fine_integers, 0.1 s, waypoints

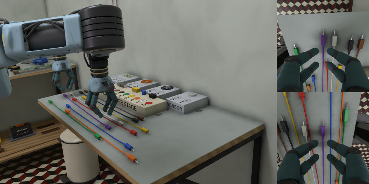R 384 -147 857, 0 7 -100, -100 5 0, 18, tips 19 -17 131, 19 17 131, -19 17 131, -19 -17 131. L 404 270 856, -1 -7 -100, 100 -5 0, 17, tips 19 17 131, 19 -17 131, -19 -17 131, -19 17 131. Base. Camera -4 -941 1199, 54 78 -30, 81 -58 -7
38410,-14676,85737,-21349,22421,733,1775,1858,-1719,13119,1857,1676,13080,-1857,1675,13080,-1857,-1677,13080,40369,27046,85646,22429,21343,-818,1713,1857,1660,13079,1857,-1673,13066,-1857,-1673,13066,-1857,1682,13063,0,0,0

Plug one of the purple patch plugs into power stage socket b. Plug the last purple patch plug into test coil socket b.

38408,-14648,84196,-21286,22404,866,1771,1858,-1666,13134,1857,1746,13097,-1857,1746,13098,-1857,-1746,13097,40296,27023,84343,22424,21316,-767,1745,1857,1654,13075,1857,-1754,13067,-1857,-1755,13067,-1857,1762,13063,32,6,-1
